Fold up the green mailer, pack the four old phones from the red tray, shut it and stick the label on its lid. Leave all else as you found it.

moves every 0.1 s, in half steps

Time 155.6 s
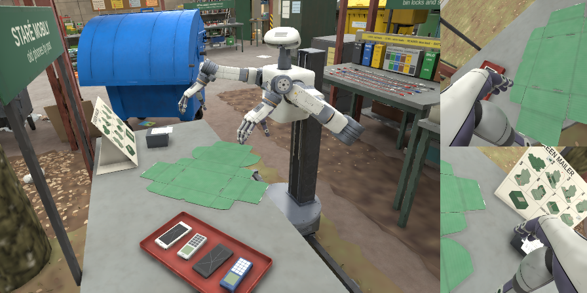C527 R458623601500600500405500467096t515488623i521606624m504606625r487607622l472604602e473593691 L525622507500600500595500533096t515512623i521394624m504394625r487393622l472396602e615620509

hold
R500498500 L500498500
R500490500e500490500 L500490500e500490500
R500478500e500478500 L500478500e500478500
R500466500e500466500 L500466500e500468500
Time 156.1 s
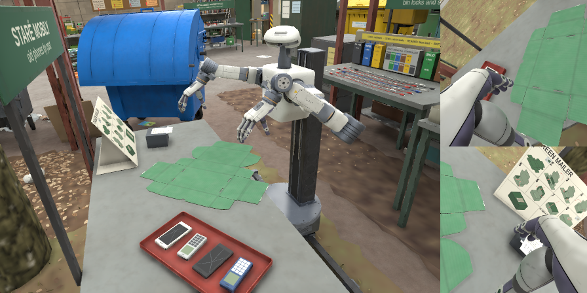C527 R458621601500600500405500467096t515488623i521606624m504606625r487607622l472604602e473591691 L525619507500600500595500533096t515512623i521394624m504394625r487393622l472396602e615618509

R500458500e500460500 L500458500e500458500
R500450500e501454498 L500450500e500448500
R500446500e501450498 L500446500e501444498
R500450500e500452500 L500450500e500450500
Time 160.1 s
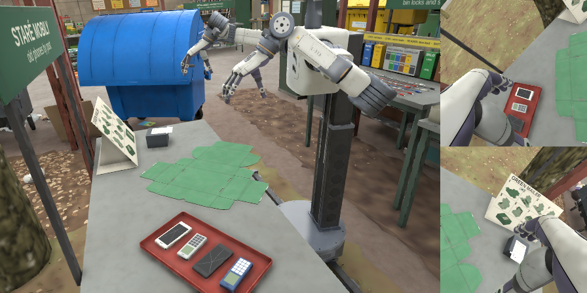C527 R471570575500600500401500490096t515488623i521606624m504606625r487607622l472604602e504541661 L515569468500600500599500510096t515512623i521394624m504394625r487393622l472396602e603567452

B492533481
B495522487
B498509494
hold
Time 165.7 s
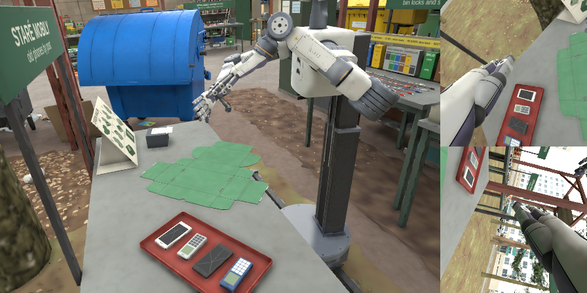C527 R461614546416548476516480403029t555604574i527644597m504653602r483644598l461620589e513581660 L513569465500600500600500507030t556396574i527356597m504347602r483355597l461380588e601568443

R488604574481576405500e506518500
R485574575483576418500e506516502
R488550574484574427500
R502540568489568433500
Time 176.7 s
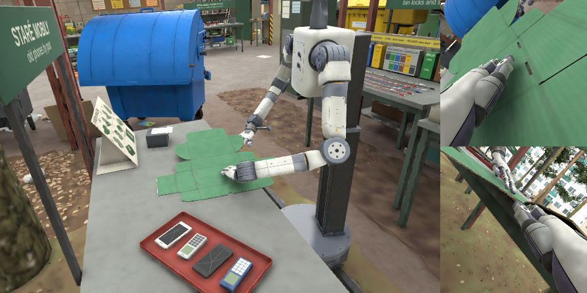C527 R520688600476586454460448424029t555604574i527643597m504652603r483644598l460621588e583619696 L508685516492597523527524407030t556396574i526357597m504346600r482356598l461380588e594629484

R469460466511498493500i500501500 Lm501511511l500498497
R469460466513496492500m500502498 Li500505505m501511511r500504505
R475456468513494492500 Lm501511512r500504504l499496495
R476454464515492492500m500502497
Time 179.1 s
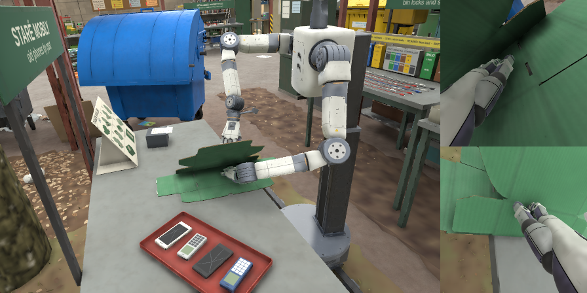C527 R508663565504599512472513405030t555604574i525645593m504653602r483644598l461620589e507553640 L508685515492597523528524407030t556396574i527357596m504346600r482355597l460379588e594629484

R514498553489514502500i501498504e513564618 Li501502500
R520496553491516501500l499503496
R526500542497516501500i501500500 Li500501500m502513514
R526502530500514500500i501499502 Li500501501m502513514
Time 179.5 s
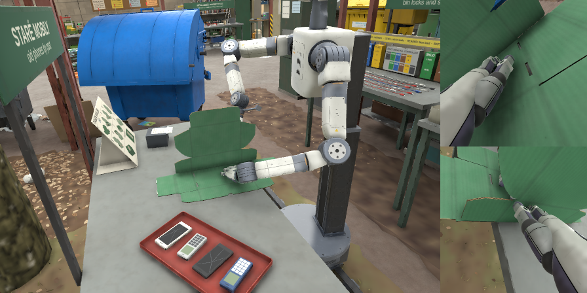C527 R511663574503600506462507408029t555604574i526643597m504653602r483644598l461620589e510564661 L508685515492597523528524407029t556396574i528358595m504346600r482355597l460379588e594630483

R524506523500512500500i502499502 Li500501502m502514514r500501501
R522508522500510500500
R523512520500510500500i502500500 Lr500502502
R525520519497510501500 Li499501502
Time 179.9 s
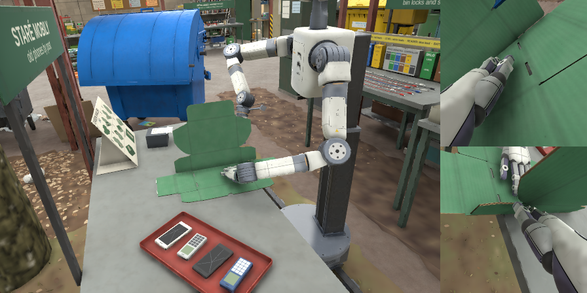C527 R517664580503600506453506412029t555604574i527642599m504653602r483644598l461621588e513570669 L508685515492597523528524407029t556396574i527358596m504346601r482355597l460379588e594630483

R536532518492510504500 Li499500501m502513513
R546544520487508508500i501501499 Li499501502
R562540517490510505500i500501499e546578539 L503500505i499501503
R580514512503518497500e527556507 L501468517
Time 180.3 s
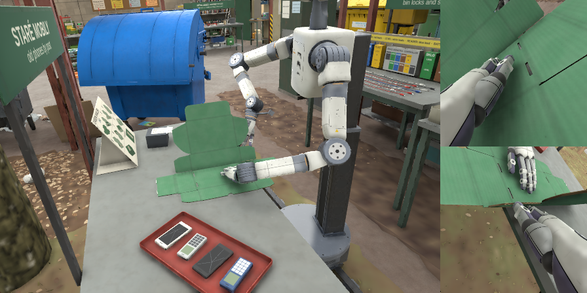C527 R527672584500600499446499416029t555604574i528643597m504653602r483644598l461621588e522586677 L508685515492597523528524407029t556396574i527358597m504347603r482356598l460379588e594629483

R594488504513526487500i499500500e509540480 L484452516487498494500i500500501m502512511r500500501l500501500
R599480502518528483500e501540465 L453460495485488493500i500499499m501507505r500499499
R596480497518528483500e500546449 L427472478485480493500m499497497
R590480490518528485500i500500499e501552435 L419480473486478491500m498491492l499496495
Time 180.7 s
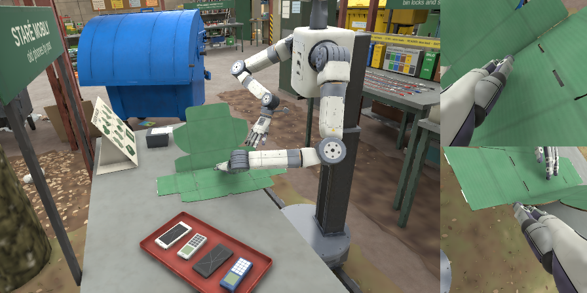C527 R547668585511599508431513429029t555604574i527643597m504653602r483644598l461621588e523595671 L500677515495599515536515408023t556396574i526357598m506359613r482356598l461382591e588628482

R578482469515528486500e503560417 L418482474486478491500i500499499m499490491
R559488438512530489500e506564394 L418482474487478494500m499492492
R538492412509528492500e512558382 L420482475487478494500
R524492398504526495500e519548382 L419482477487478494500
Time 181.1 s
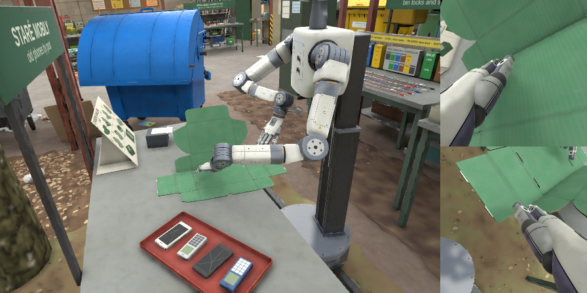C527 R560665577520597513420524445029t555604574i527643597m504653602r483644598l460621588e525607651 L485673509499600506549506413029t556396574i527356597m504348604r482355597l460380588e573624484

R510496394501526498500e521538389 L418482479487478494500
R493498396500526500500e522526398 L418482481487478494500
R471502406498524506500e521516420 L417482483487480494500
R441508423496520511500e526522454 L415482484487480494500
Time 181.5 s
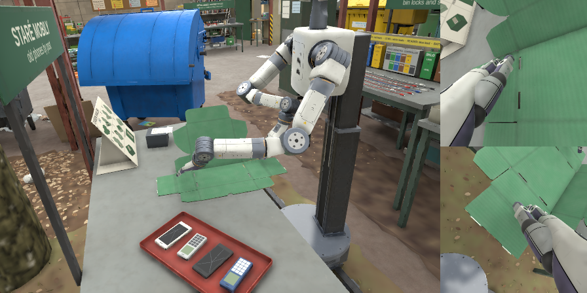C527 R560665552523597510411525463029t555604574i527643596m504653602r483644598l460621588e530614629 L465669504506600496564494423029t556396574i527356597m504347602r482355597l460379588e556618488

R421514442495516515500e537534485 L418484504487480494500
R407516456494512517500e542540500 L428488543487484494500
R402518465494512517500e544538502 L443492576487492494500
R401518467492512518500e541534497 L462496595489498494500
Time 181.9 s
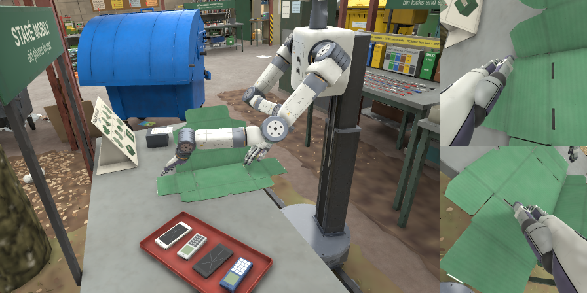C527 R544667542515599505406516471029t555604574i527643596m504653602r483644598l460621588e538621627 L452667508512599490571485431029t556396574i527356597m504347602r482355597l460379588e540609498

R420516473495508515500e525520494 L477500581493500496500
R456510485497504509500 L489502545
L497500509
hold
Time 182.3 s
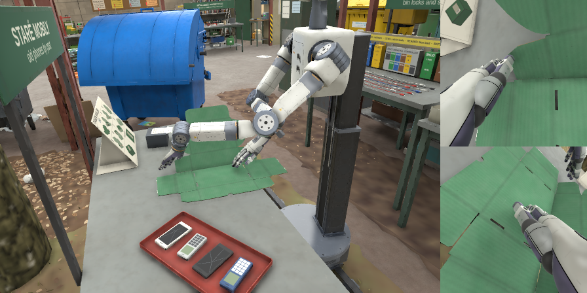C527 R531670537507600502403508476029t555604574i527643596m504653602r483644598l460621588e541623625 L447667521515598485571479432029t556396574i527356597m504347602r482355597l460379588e536608505

hold
R499500502
hold
R497500501
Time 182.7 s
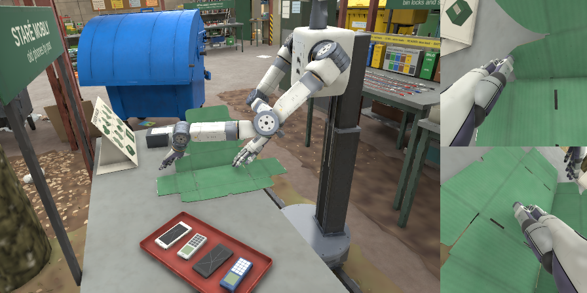C527 R531670537507600501403507476029t555604574i527643596m504653602r483644598l460621588e541623626 L447667521514598486571480432029t556396574i527356597m504347602r482355597l460379588e536608504

hold
hold
hold
R482510509 L503522492
R465518516 L503540484
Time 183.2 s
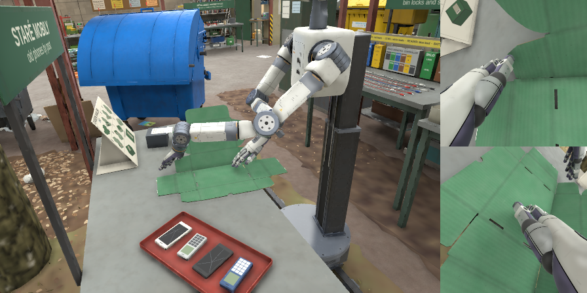C527 R529671538507600501403507476029t555604574i527643596m504653602r483644598l460621588e541623627 L447668520514598486571480432029t556396574i527356597m504347602r482355597l460379588e536608504

R459522520 L504538480l500501500
R464518519 L503520480
R476510521 L503508484
R488502523 L504502489l499496495
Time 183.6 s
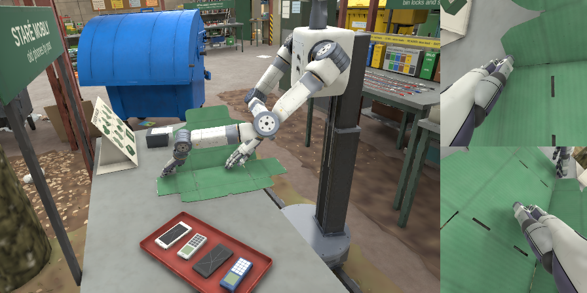C527 R522674542507600502403507476029t555604574i527643596m504653602r483644598l460621588e539623631 L448673516514598486571480432030t556396574i527356597m504347602r482355597l461382591e536608504

R497500522500492500500 L506498475
R497500522500486500500 L510498451
R497500522500482500500e484488535 L516500434499500497500
R497500522500482500500e482486534 L520500427
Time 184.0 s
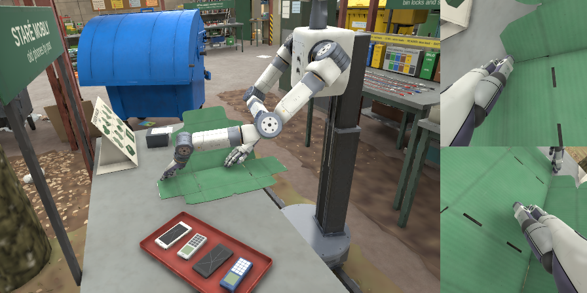C527 R521674547507600502406507468029t555604574i527643596m504653602r483644598l461621588e537622638 L450673508515598485570479432030t556396574i527356597m504346602r482355597l460380588e538608500

R495500526500482500500 L527500425
R495500526500482500500 L534500423
R494500525501482498500 L543498424498502499500
R490500524501482498500 L549498424
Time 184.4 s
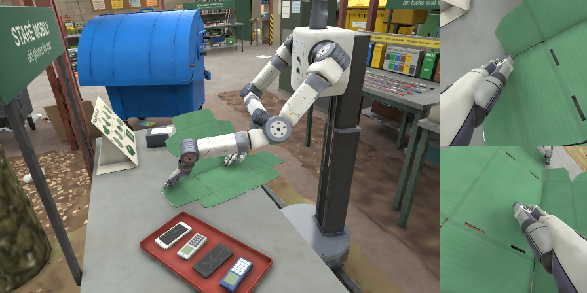C527 R520674552507600503411507455029t555604574i527643596m504653602r483644598l461621588e534619646 L458673491515598485570479432030t556396574i527356597m504346602r482355597l460379588e545610490

R485500525500484500500 L555500426
R485500525500484500500 L563500426
R485500525502482501500 L570500431499500497500
R482500523502482501500 L576500437
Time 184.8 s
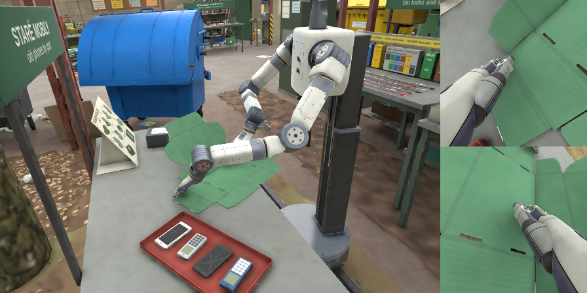C527 R517674557506600504417507444029t555604574i527643596m504653602r483644598l461621588e532616653 L471673476515598484570478432030t556396574i527356597m504346601r482355597l460379588e557613480

R481500519501482498500 L581500443
R483500518501482498500 L585500448499502497500m500501501l500498497
R484500516500484500500r499500500 L586500457
R483500513500484500500e485476518 L590500465
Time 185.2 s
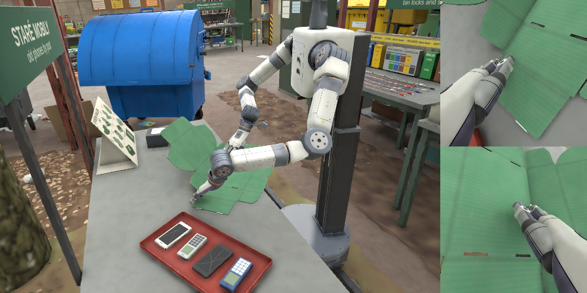C527 R513674561506600506425508434029t555604574i527643596m504653602r483645598l461621588e530612658 L489672465516597483569477431030t556396574i527356597m504346601r482355597l461379588e574614470

R481500513500482500500 L589500473
R482500511501482498500 L589500479499500497500
R484500509501484498500 L587500487
R484500509500484500500 L584500495
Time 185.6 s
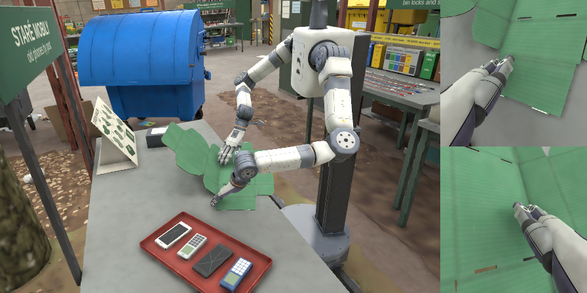C527 R509674563505600507435509425029t555604574i527643596m504653602r482645598l461621588e527607660 L508672461516597483569476431030t556396574i527356597m504346602r482355597l461380588e593613464

R482500509500482500500 L580500500499502497500m501501501
R482498509500482500500 L575500504
R481498506500482500500 L570500507
R485500506501484498500 L560500510
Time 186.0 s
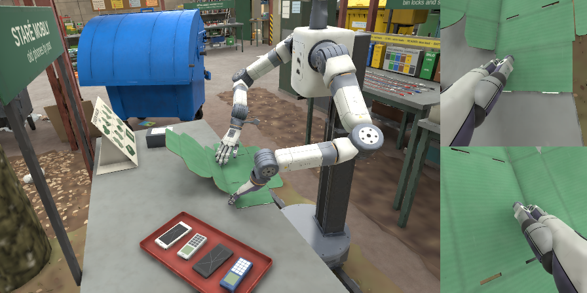C527 R506674565504600507444508418029t555604574i527643596m504653602r482645598l461621588e524603662 L522672461517597482568475431030t556396574i527356597m504347602r482355597l461380588e609609461

R490500505 L538500506
R495500503500496500500
hold
Lm500501501
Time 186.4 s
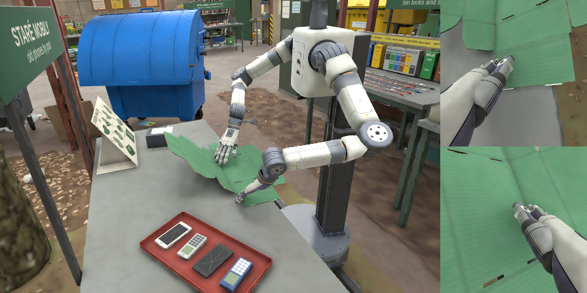C527 R504674566504600508449509414029t555604574i527643596m504653602r482645597l461621588e523601663 L529672463517597482568475431030t556396574i527356597m505347602r482355597l461379588e614608461

hold
hold
R503500499 Lm500501501
hold
hold
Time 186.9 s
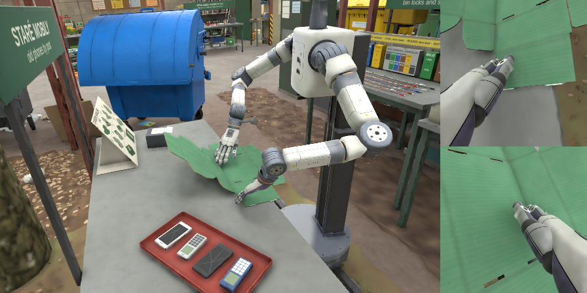C527 R504674566504600508449509414029t555604574i527643596m504653602r482645598l461621588e523601662 L529672463517597482568475431029t556396574i527356597m505347602r482355597l461379588e614608461

Lm500501502
hold
Lm500501501
R501496498 L500496500m500500501
R501484498e498480499 L500484500e497486501
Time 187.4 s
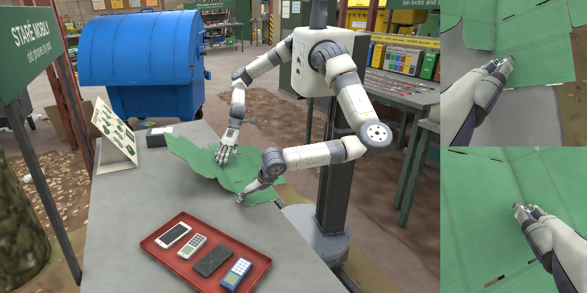C527 R505674565504600508449509414029t555604574i527643596m504653602r482645598l461621588e523601662 L529671463517597482568475431029t556396574i527356597m504347603r482355597l461379588e614608461

R500466500e498462499 L500466500e497468501
R500450500e497452501 L500452500m500500499e498454499
R502446501e499452504 L502446501e499452496
R500450500e499454502 L500450500e501454498
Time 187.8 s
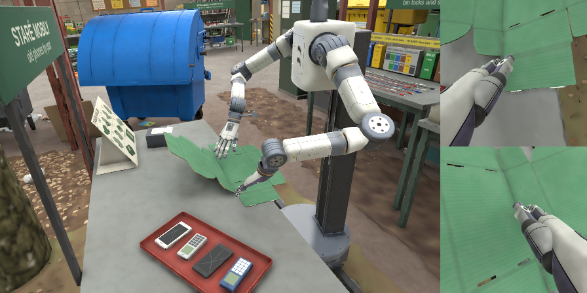C527 R505664565504600508449509414029t555604574i527643596m504653602r482645598l461621588e523592663 L529662463517597482568475431029t556396574i527356597m504348603r482355597l461379588e614599460

R497458501e500456500 L500458500m500499499e498458499
R498464499e500460500 L500462500e497460501
R500472500e503464499 L500472500e499464504
R502488501e503480499 L500488500e497480503
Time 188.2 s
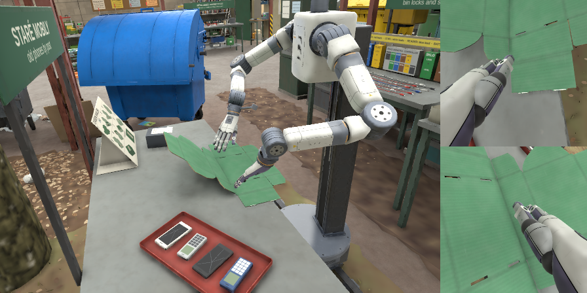C527 R504656565504600508449509414029t555604574i527643596m504653602r482645598l461621588e523583662 L529654463517597482568475431030t556396574i527356597m504346602r482355597l461379588e614591461

Ll500501500e497494501
hold
R498498499
Ll499496495
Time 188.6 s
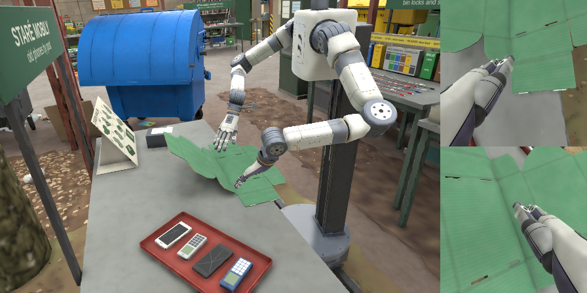C527 R505656565504600508449509414029t555604574i527643596m504653602r482645598l461621588e523583662 L528654463517597482568475431030t556396574i527356597m504346602r482355597l461382591e614590461

B500500502
B500500512
B500500528
B500500545
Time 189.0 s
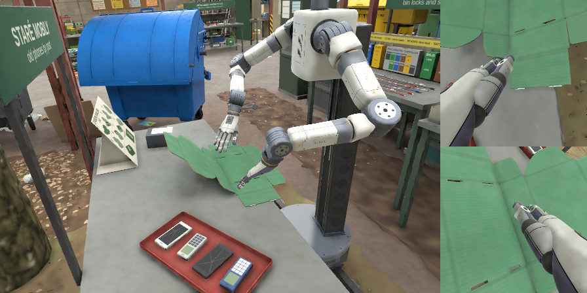C527 R505656563504600508451509413029t555604574i527643596m504653602r482645598l460621588e520583659 L531654461518597482569475433030t556396574i527356597m504346602r482355597l461380588e619590461

B500500556
B500500560
B500500556
B500500545
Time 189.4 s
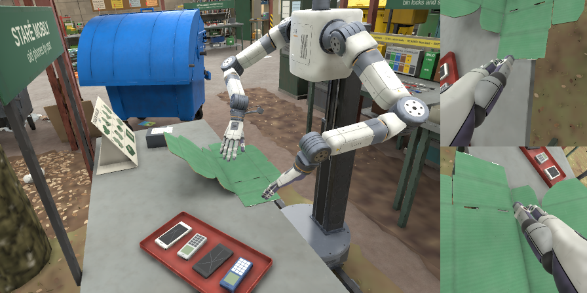C527 R511656543502600509468509406029t555604574i527643596m504653602r482645598l460621588e509583641 L556654447520597486581475447030t556396574i527356597m504346602r482355597l461379588e640590464

B500500528
hold
hold
R498500544503504499500 L484506511502516501500 B500500500
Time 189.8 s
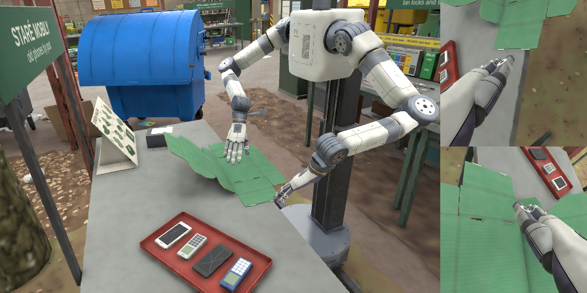C527 R513656538502600509473509404029t555604574i527643596m504653602r482645598l460621588e506583636 L563654445521597487584475451030t556396574i527356597m504346602r482355597l461379588e646590465

R497502583507506498500 L468514521503530503500
R496502604508508496500 L458516526503538503500
R495502602508506496500 L457516528504538501500
R495502602509506497500e509472581 L455516527503538503500
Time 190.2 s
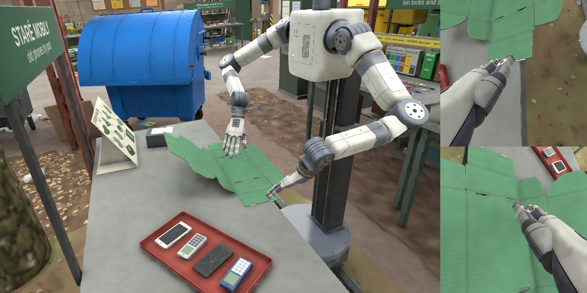C527 R513656554504599513469513406029t555604574i527643596m504653602r482645598l460621588e507580652 L557657449517597485571478434030t556396574i527356597m504346602r482355597l461379588e637593464

R495502602509506497500e510468577 L455518527505538504500
R489504602508504496500e514464577 L452518528506538502500
R481506601508496496500 L452518530504536501500
R465510598507486498500 L449516533503536503500
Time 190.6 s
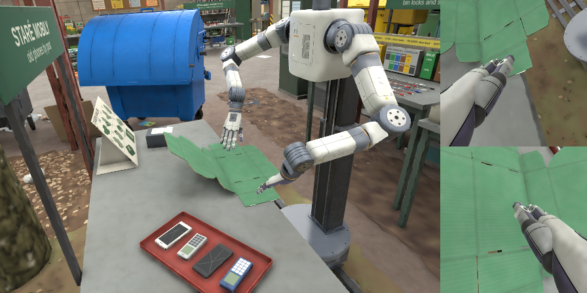C527 R510657579506598519468520407029t555604574i527643596m504653602r482645598l460621588e510572669 L545661455510598485548482414030t556396574i527356597m504346602r482355597l461379588e624596464

R455514595505478497500 L447518537505538504500
R448514592504472499500 L445518538505538504500
R445514589504470499500 L447516545503534503500
R443516588504470499500 L449508565499526502500
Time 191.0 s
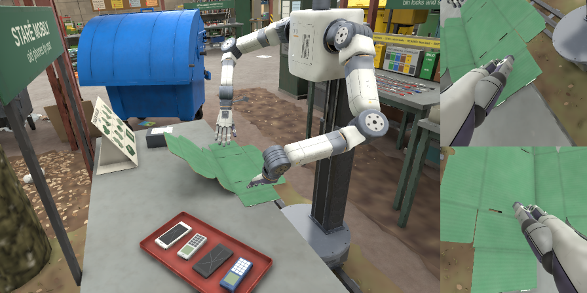C527 R500660599503597523486523404029t555604574i527643596m504653602r482645598l460621588e512563679 L533665464503599486523485404030t556396574i527356597m504346602r482355597l461379588e610600467

R440516590504470499500 L450502586496516501500
R438516585504470499500 L450498599492512499500
R430516571504470499500 L451496602492510499500
R416516537504474499500 L452496600494510500500l500501500
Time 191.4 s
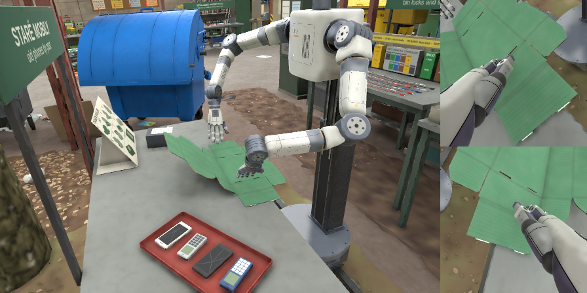C527 R485663617498596526507527404029t555604574i527643596m504653602r482645598l460621588e513559682 L522665483502598481513481403030t556396574i527356597m504346602r482355597l461379588e600604473

R404514502502478501500e469522447 L452498598494512498500
R398514478502480501500e463528428 L450498599494512500500l500501500
R396514469502484501500e463534416 L450498597494510500500l499496495
R398514465500486500500e466540402 L452496600494510500500
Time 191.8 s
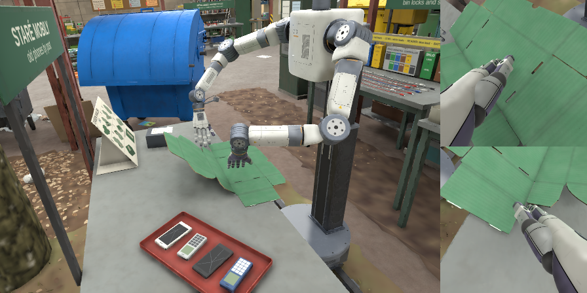C527 R467666615495596527519527406029t555604574i527643596m504653602r482645598l460621588e506565668 L513664501501597476505476403030t556396574i527356597m504346602r482355597l461382591e589607482

R403510467499486502500 L453500596494512500500
R439506480 L464518575496508501500
R481506487 L476538547498506499500
R511506461 L490552511
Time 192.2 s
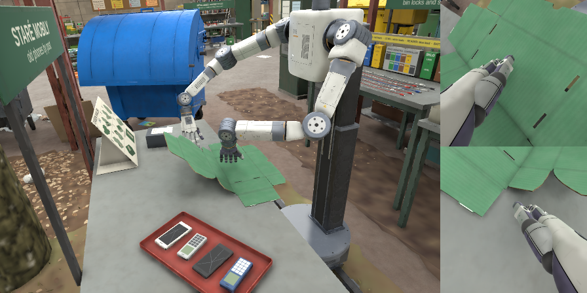C527 R451668609493596526526527407029t555604574i527643596m504653602r482645598l460621588e503571654 L504668519500596472498472404030t556396574i527356597m504346602r482355597l461380588e578607492

R527506431 L498554487
R546492444502504501500 L500536481
R562472479500510500500e498458550 Lm499503504
R576464507500516500500i500499501 Lm499507509
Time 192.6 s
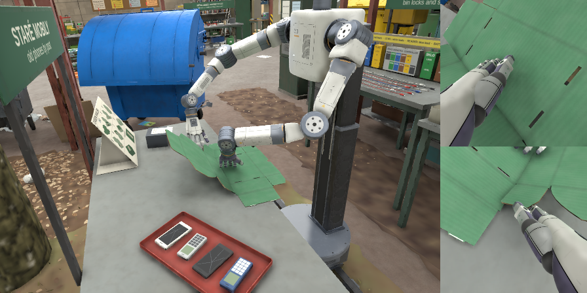C527 R459667599493596527524528407029t555604574i526643597m504653602r482645598l460621588e502567656 L503674518499597476498476403033t556396574i527355596m505340593r482354596l461380588e577607494

R587466512498518499500i501499501 Li500501501m499508511
R595472505499522497500i501499501 Lm498509512r500502502
R597476493499526497500 Lm498509512r500502502
R591484480501530498500i502500501 Li500501501m498511512l499497496
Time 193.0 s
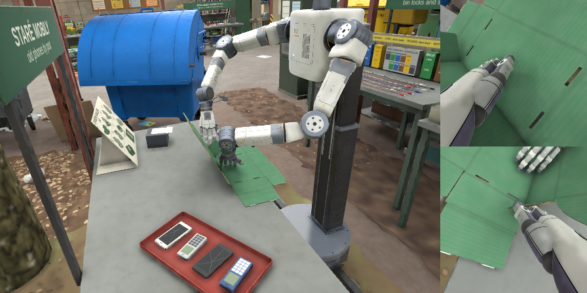C527 R480660600497596527507528404028t555604574i526641598m504653602r482645598l460621588e505558669 L503674518499597477498477403032t556396574i526356596m505341595r482355597l461379588e577607494

R582488471501534498500 Lm498512513r500502502l498497496
R564494460501538498500i502501499 Lm498512514r500502503l498497495
R552498452498538499500i502503497e496514486 Lm498510512r500501502l499500500
R540504444498536499500 Lm498511512r500500501
